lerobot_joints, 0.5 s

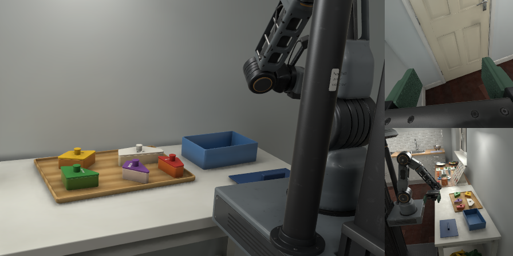R joints -2 5 143 -77 92 -28, 300 -175 324, -17 -98 -8, -98 18 -7, 94. Torso joints 531. Base. Camera -546 606 493, 87 -42 -28, -42 -91 7
{"j1.pos": -2.0, "j2.pos": 4.7, "j3.pos": 142.8, "j4.pos": -77.3, "j5.pos": 92.4, "j6.pos": -27.7, "grip.pos": 100, "t1.pos": 531.2, "forward.pos": 0.0, "left.pos": 0.0, "turn_left.pos": 0.0}

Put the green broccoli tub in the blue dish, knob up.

{"j1.pos": -12.1, "j2.pos": 5.1, "j3.pos": 138.3, "j4.pos": -80.3, "j5.pos": 83.5, "j6.pos": -29.8, "grip.pos": 58, "t1.pos": 531.2, "forward.pos": 0.1, "left.pos": 0.0, "turn_left.pos": 0.0}
